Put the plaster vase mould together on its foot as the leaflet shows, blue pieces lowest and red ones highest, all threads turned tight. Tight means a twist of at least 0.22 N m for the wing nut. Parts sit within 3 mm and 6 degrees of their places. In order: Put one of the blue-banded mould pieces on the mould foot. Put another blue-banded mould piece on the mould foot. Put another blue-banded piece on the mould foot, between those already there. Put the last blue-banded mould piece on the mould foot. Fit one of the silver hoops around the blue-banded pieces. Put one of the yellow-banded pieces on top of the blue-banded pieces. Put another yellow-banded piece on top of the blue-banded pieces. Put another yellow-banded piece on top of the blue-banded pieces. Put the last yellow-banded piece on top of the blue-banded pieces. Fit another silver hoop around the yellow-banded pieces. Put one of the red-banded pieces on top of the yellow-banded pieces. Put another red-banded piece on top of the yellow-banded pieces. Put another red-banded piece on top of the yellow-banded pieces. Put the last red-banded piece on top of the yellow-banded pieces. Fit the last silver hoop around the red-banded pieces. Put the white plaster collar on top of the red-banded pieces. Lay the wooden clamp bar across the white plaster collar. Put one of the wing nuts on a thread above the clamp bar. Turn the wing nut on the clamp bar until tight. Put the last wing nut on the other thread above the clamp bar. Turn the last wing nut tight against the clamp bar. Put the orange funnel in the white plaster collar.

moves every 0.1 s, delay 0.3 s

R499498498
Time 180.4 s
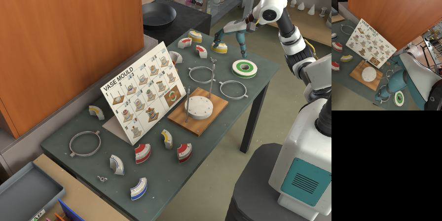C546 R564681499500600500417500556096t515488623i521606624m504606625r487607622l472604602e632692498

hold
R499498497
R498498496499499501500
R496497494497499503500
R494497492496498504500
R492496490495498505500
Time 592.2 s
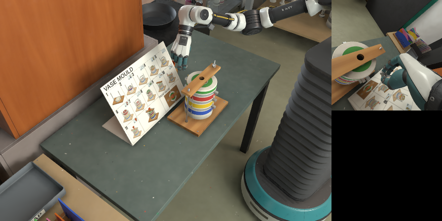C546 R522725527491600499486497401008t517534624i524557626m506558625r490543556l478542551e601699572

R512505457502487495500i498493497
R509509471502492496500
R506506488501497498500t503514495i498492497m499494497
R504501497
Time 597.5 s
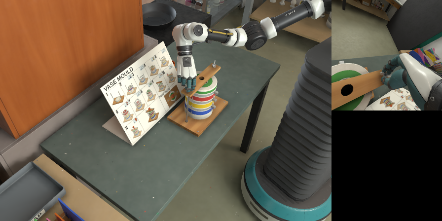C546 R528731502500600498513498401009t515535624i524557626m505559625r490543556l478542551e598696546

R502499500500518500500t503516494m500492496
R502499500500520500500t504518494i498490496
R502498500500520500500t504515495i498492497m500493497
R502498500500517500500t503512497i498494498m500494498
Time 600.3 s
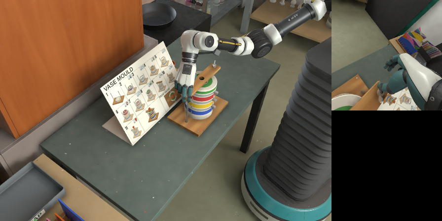C546 R525731490501600500476500403043t519518625i524575625m506575625r490540566l478539559e602700538

R501499519t494499499
R508500518t495495500
R514500514t496493501
R518500509t498492501
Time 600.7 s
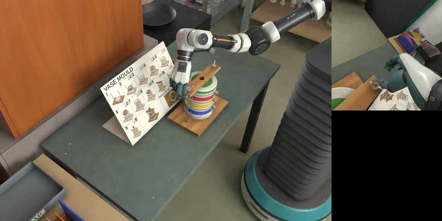C546 R522731495500600500475500403035t515526623i524575625m506575625r490540566l478539559e600699541

R519499502t501492501
R518498494t503493501
R514498487t504495501
R509498483t505497500
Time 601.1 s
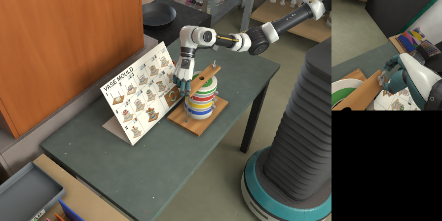C546 R527731500500600500475500403041t510520624i524575625m506575625r490540566l478539559e603705548

R503498482t506500500
R497498483t507504500
R491498486t506507500
R487498490t504509500
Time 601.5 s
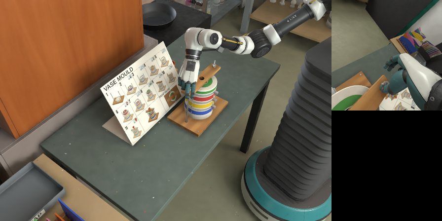C546 R531731494500600500476500403050t512511624i524575625m506575625r490540566l478539559e605707544

R484498497t501510499
R484498504t498510499
R487498511t496508499
R491498516t494505499
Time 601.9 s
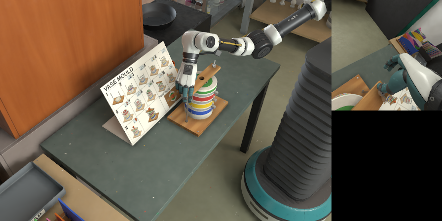C546 R526732490500600500475500403045t521515625i524575625m506575625r490540566l478539559e602701539

R497498519t492502500
R503499519t490498500
R510500516t491495501
R516500512t493492501
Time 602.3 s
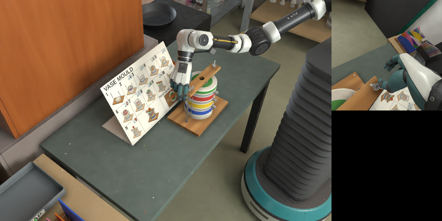C546 R522731495500600500475500403034t520526623i524575625m506575625r490540566l478539559e600699541

R519499505t497491501
R519498499t501491501
R513498496t503493501
Rt505496501
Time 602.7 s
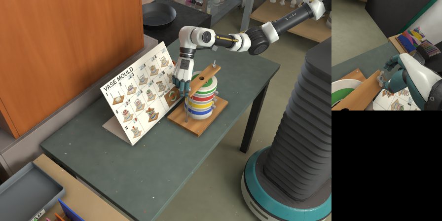C546 R526732500500600500475500403039t509522624i524575625m506575625r490540566l478539559e603704547

Rt506498500
Rt507500500
R502498500t507501500
Rt506502500
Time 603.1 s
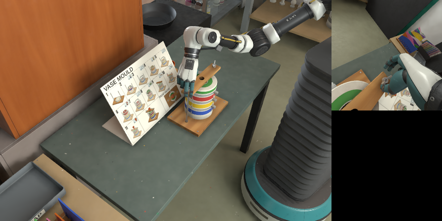C546 R529732499500600500476500403045t510515624i524575625m506575625r490540566l478539559e604706548

Rt505503500
Rt504504500
R502498499t503505500
R504498495
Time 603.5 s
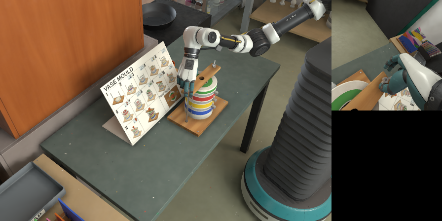C546 R529732499500600500476500403046t515515624i524575625m506575625r490540566l478539559e604706548

R507498489t502505500
R506498484
R501498482t501505500
R495498483
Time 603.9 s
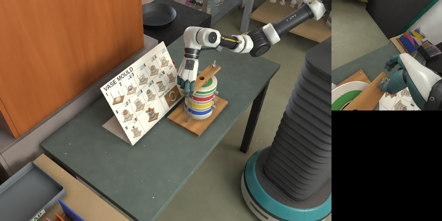C546 R530732497500600500476500403044t516516625i524575625m506575625r490540566l478539559e605707547

R490498487t500506499
R486498493
R484498500t498505499
R485498507t497503499
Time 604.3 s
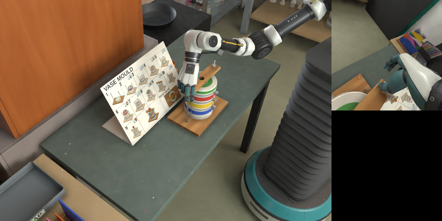C546 R529732491500600500475500403043t518518625i524575625m506575625r490540566l478539559e604704540

R488498513t495502500
R494498516t494500500
R500499518t493498500
R507500518t495495500
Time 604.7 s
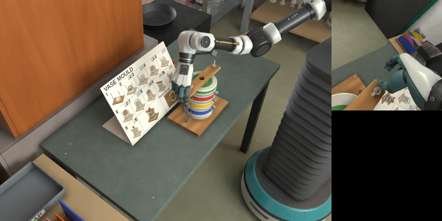C546 R523732492500600500475500403038t519523624i524575625m506575625r490540566l478539559e600699539

R513500516t496493501
R517500510t498492501
R519499503t500493501
R518498495t502494501
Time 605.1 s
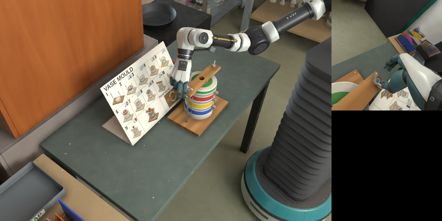C546 R523732498500600500475500403036t513524623i524575625m506575625r490540566l478539559e600700543

R516499488t504496500
R511499484t505498500
R505499482t506500500
R498498483t507503500
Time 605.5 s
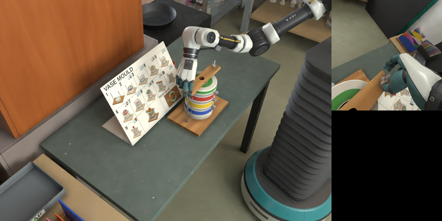C546 R530732498499600500476500403045t510515624i524575625m506575625r490540566l478539559e605707547

R492498485t506506500
R487498490t505508500
R484498495t501510500
R483498503t498511500
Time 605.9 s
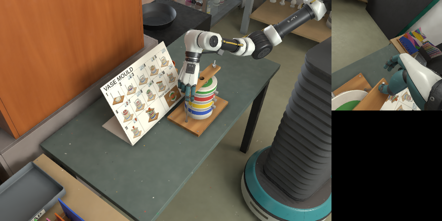C546 R529732492500600500475500403050t517510625i524575625m506575625r490540566l478539559e604705541

R485498510t494509499
R490499515t493507499
R496499518t491503499
R503499519t490499500
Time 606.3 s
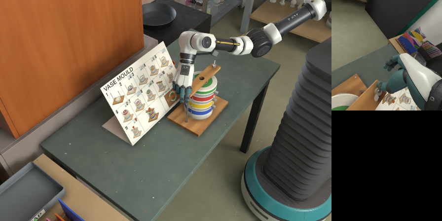C546 R524732491501600500475500403042t522519625i524575625m506575625r490540566l478539559e602700538

R508500518t490495500
R513500514t491490501
R518500507t496488501
R519499499t500489501
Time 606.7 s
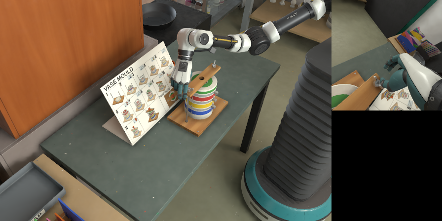C546 R523732497500600500475500403031t514529623i524575625m506575625r490540566l478539559e601701544

R517498491t503492501
R512499490t504494501
R507499494t507497501
Rt508500501
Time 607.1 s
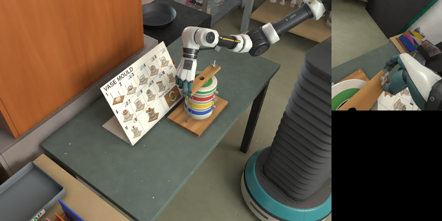C546 R529732498500600500475500403044t508517624i524575625m506575625r490540566l478539559e605707547

Rt509502501
Rt509504501
Rt509505500
Rt509506500
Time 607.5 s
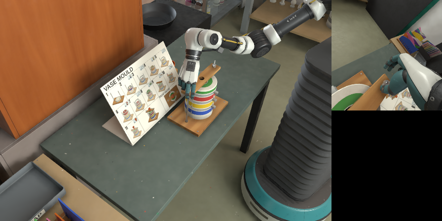C546 R531732497500600500476500403048t510512624i524575625m506575625r490540566l478539559e605707547

R502499498t508507500
Rt507508500
R502499498
Rt504509499
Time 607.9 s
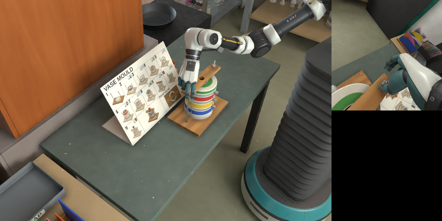C546 R531732497500600500476500403047t515513625i524575625m506575625r490540566l478539559e605707547

Rt503509499
R500499500t499503499i500495500m501495500
R498499505t497501500
R495499510500501500500i500495500m500495500
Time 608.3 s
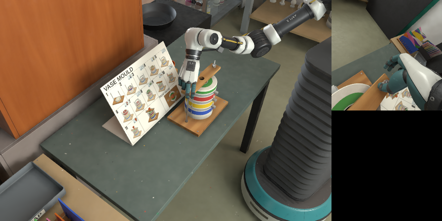C546 R531732497500600500476500403045t518515625i524575625m506575625r490540566l478539559e605707547

R493499513t497504500i500499500m500499500
R495499512500501500500t498513498i500495499m500495499r500500498l501500499
R498499507t500525494i499489497m500490496r500500497l501500497
Rt502534489i498482495m499484494
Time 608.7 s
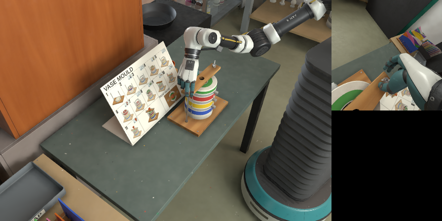C546 R529732499500600501475501403039t517517625i523570625m506570625r490540566l478539559e605707548

R501499502r500500497
R501499501500500501500t503526490i497478494m499491497r500500497l500500498
Rt503526490i497475493m500493498l500500498
R501499501501505500500t502526489i497474493m500492498r500500497l500501498
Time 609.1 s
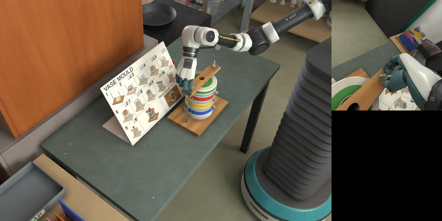C546 R528732502500600500474500403018t516532622i524572626m506558621r490540563l479539556e604706550

R501499501501514500500t502527488i497473492l501501498
R501499501501524500500m500492497r500501497l500501498
R501500501501533500500
R500500501501539500500
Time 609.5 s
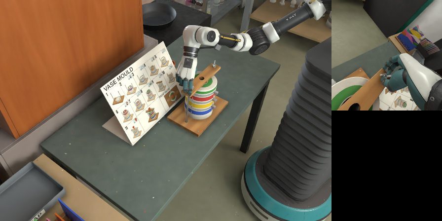C546 R528732502500600499467500406017t516532623i526571627m506557622r490540559l479540554e605708551

R501500501501543500500t504527488i495478492m499490495r499501499l500501498
R501499501501545500500t505528488i496481493
R501499500501546500500t505528488i498490497m498485494r500501499
R501499500501546500500
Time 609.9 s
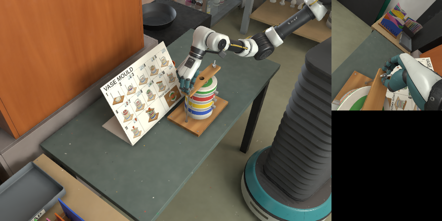C546 R528732502500600499431500428013t514533622i525564625m507558622r490541558l479541552e610713550

R501499500501547500500t506528488r500501499
R501500501501546500500i498493497m500482492
R501500503501544500500t507529487i499494498m500479490r499501499
R501500503501541500500
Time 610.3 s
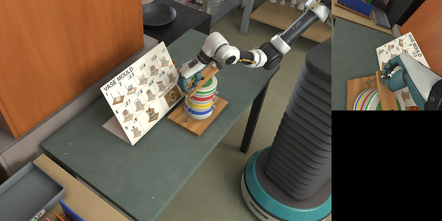C546 R528732501500600499401500489007t514534622i523552623m505561624r490542556l478542551e618718536

R502500503501537500500t511529487i499496499m496477488
R503500505501534500500t512529487i499499500m501480490
R504500505501530499500t514528488i499496498
R504500504501523499500t515528488m498477488
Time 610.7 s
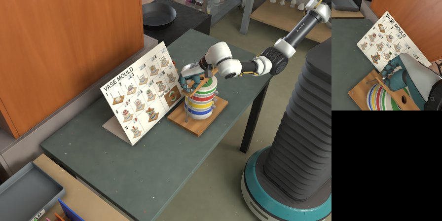C546 R528732500499600499409500542005t508535622i522547621m504562625r490543556l478542551e618713524

R503500503501513499500t515530487i498493497m493474487
Rt517530487m494475487
Rt520530487i500497500
Rt521531486i500499500m495473486
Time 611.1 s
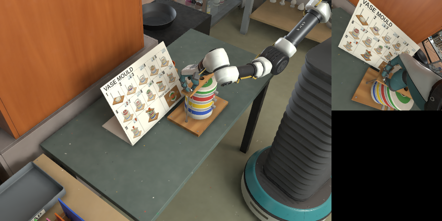C546 R528732501499600499425500566003t507536622i522546620m510562625r490543556l478542551e616709520

Rt515525490m497479490
Rt507510498m498491497
Rt499499500i500501500m499501500
Rt499497500i500503500m499503500
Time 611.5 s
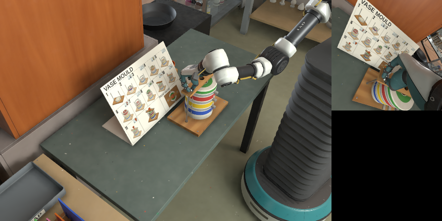C546 R528732501499600499425500567001t508536622i521542619m510563626r490543556l478542551e616708519

Rt500495499i500505500m499505499
Rt505489501i502519504m500509499r500498503l500499501
Rt508488502i502522506m497509500r500498506l500498505
Rt509491502i503532507m497507500r500499505l500498504
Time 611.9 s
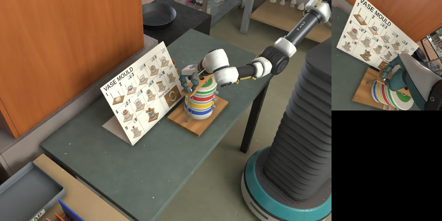C546 R528732501499600499426500567006t506533622i520543618m510566626r490543556l478542551e616708519

Rt505498501i503535507r500500503l501499506
Ri503535505m496500499r500500502
Rt500502500i501509501m497497499r500500502l501500504
Ri500492500m499497500r500500502
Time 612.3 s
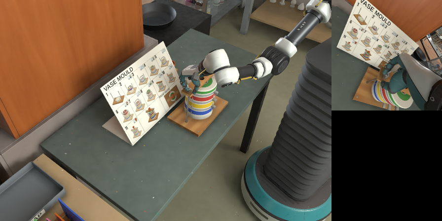C546 R528732501500600500427500568036t515522624i523570624m507576626r490541561l478539555e616708519

R502498497i499486500m501495500r500500502
Rt501509498i499499500m501497499r500500502
Rt502522494i499497499m501490497r500500499l500500498
Rt504531489i499493498m500484495r500500497l501500497
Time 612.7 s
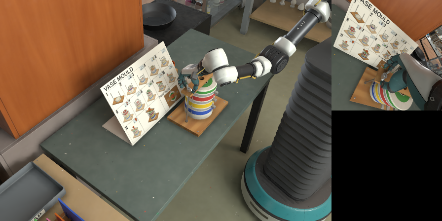C546 R528733502500600500427500568035t515524624i524574625m505575625r490541564l479539559e616708519

Rt503524491i499492498m500485495
R501493499t504516494i500497499m500486495r500500497l501501497
R501483499t503513496i500501500m500487496r500500497
R500472501t503509497i500504501m500489496r500500498
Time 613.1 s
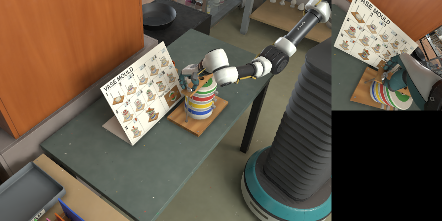C546 R528733502500600500427500568023t513535622i523570624m506576626r490541562l479539557e616708519

R498462506498501502500t503493502i500510502m500502500r500500502l501499501
R497462514497500503500t500467506i501518502m500516502r500500504l500500502
R493466527496500505500t499460505i501519501m500524503l500500502
R489472539495499505500r500500502l500500502
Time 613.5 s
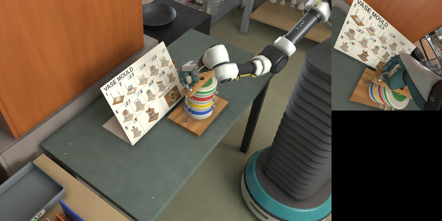C546 R528725503499600499427500568013t516542620i523572625m506568623r490541560l479540555e614706519

R487479547494497506500m500508499r500500502
R488489549495494504500t500495499r500500502l500500502
R490499545498491502500r500500502l500500502
R494508540503488499500
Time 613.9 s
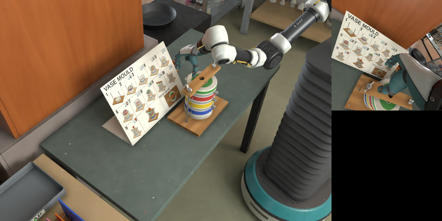C546 R524714514494600493426500567071t515505625i524591626m506591626r490541564l479540557e611706525

R498514538507486496500l500499501
R501513541510486494500
R501504546510488495500
R500494554509492496500
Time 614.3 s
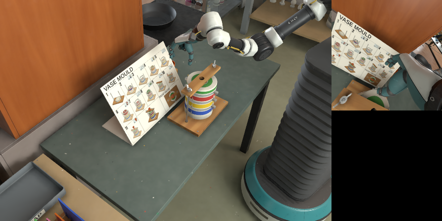C546 R520717534495600493416499554075t515502624i524591626m506592625r490541566l478539560e608711549

R499488563507495497500
R497489565505497498500
R495495559503498499500
R493505549501499500500
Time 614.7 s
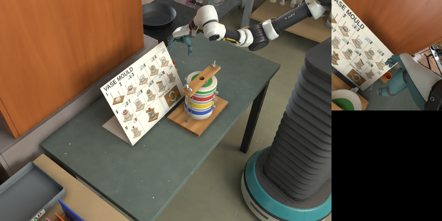C546 R520717555501600506410499543075t515502624i524591626m506592625r490540566l478539560e607708569

R491516540500499501500
R489529535499498501500
R486544531498497501500
R483555528497497501500
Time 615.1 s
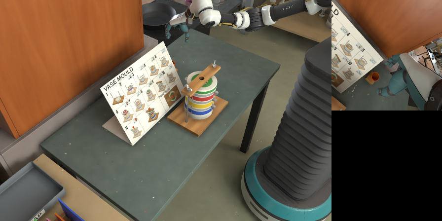C546 R516719577502600508409498541075t515502624i524591626m506592625r490540566l478539560e609700590

R482562523496496502500
R484559518496496502500
R488547512497497502500
R492530507498498502500
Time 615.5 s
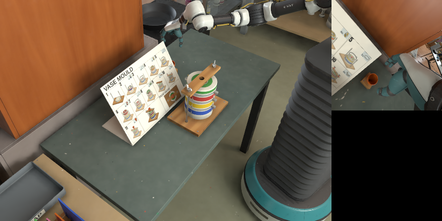C546 R510739588501600504407499537075t515502624i524591626m506592625r490540566l478539560e612701593

R497514502
hold
hold
hold
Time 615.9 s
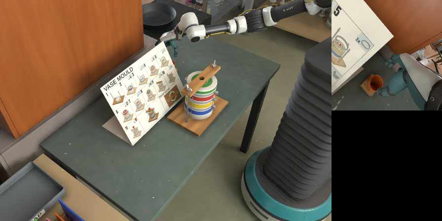C546 R505754592499600500406499534075t515502624i524591626m506592625r490540566l478539560e611704588

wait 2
R501498499
hold
R501498499
hold
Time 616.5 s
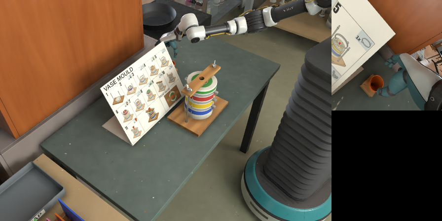C546 R505754592499600500406499534075t515502624i524591626m506592625r490540566l478539560e611704587

hold
hold
R508510501500502499500
R514523502500503499500
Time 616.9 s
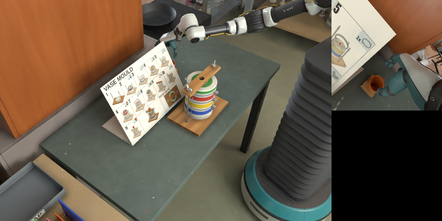C546 R505754592499600500406499534075t515502624i524591626m506592625r490540566l478539560e611704587

R515532502500503499500
R509529501500502500500
R505524500
R502517499
R502509499
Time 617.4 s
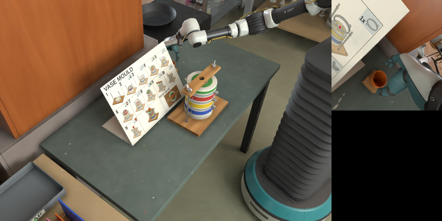C546 R509764593500600500407500537075t515502624i524591626m506592625r490540566l478539560e614708586

hold
hold
R502498500t500507500i500495500m500494500
Rt500513500i500489500m500488500
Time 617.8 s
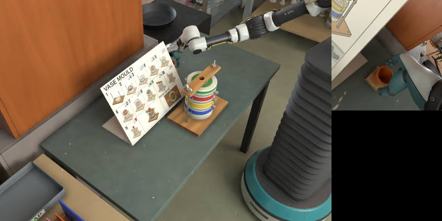C546 R509770593500600500407500537075t515502624i524591626m506592625r490540566l478539560e613710583

R501498499t500513500i500489500m500488500
Rt500511500i500489500m500488500
Rt500501500i500500499m500499500
Rt501506500i500499500m500499500r500500498l501501498
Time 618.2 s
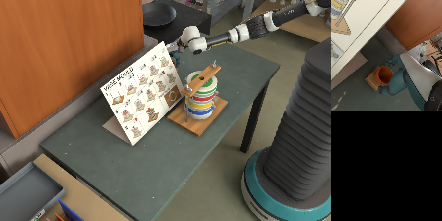C546 R510771593500600500407500537055t515512624i524582626m506582625r490540566l478539560e613710583

Rt501512499i499498500m500498499r500500497
Rt501512499i499496500m500496499l501501497
Rt500513498i499492499m500492498r500500497
Rr500500497l500500498
Rl500500498
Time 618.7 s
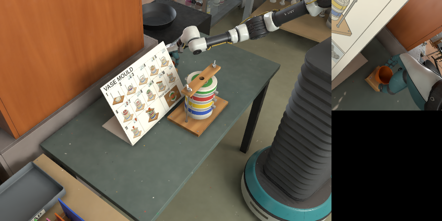C546 R509770593500600500407500537052t515515624i524582626m506581625r490541564l479540558e613710583

Rm500493499r500500497l500500498
Rt501513498l500501498
hold
R502492500r500501497l500501498
